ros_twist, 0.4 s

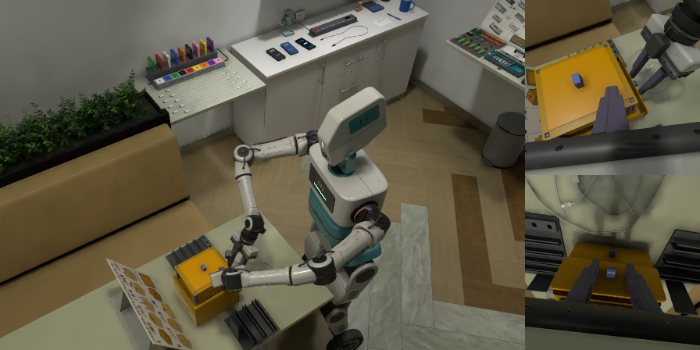R 520 -4 111, 41 8 -91, -20 98 0, 48. L 590 65 242, -3 -67 -74, -100 5 0, 0. Base. Camera 886 1101 1906, -28 -63 -72, -92 39 2

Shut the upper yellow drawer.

right_twist: {linear: {x: 0.032, y: 0.006, z: -0.001}, angular: {x: 0.00, y: 0.00, z: 0.00}}
right_gripper: {position: 0.048}
left_twist: {linear: {x: 0.000, y: 0.000, z: 0.000}, angular: {x: 0.00, y: 0.00, z: 0.00}}
left_gripper: {position: 0.000}
cmd_vel: {linear: {x: 0.000, y: 0.000}, angular: {z: 0.000}}
